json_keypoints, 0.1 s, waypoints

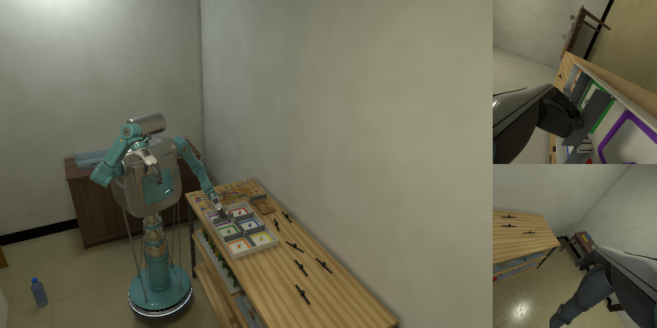R 505 -258 638, 0 0 -100, 100 0 0, 96, tips 15 -12 123, 21 106 124, 4 106 125. L 390 289 82, 26 33 -91, -92 38 -13, 0, tips 15 -41 123, 21 -52 125, 4 -52 125. Base. Camera 1710 -957 1406, -60 66 -46, 73 68 3
{"right": {"points": [505.4, -257.6, 758.5, 447.4, -257.7, 638.5, 563.4, -257.6, 638.5], "thumb": [15.0, -12.0, 123.1], "index": [21.2, 105.6, 124.3], "middle": [4.0, 106.3, 125.3]}, "left": {"points": [358.4, 249.5, 190.6, 380.6, 292.9, 80.5, 398.9, 285.3, 83.0], "thumb": [15.2, -40.8, 123.0], "index": [20.8, -51.6, 124.6], "middle": [4.3, -52.1, 124.9]}, "base": [0.0, 0.0, 0.000]}

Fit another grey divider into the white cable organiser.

{"right": {"points": [504.7, -257.7, 759.0, 446.7, -257.8, 639.0, 562.7, -257.8, 639.0]}, "left": {"points": [362.8, 252.7, 186.0, 383.9, 292.9, 74.5, 402.3, 285.4, 77.0], "thumb": [21.8, -80.9, 96.9], "index": [18.5, -23.9, 107.5], "middle": [5.3, -36.7, 115.9]}, "base": [-0.7, 0.2, 0.000]}
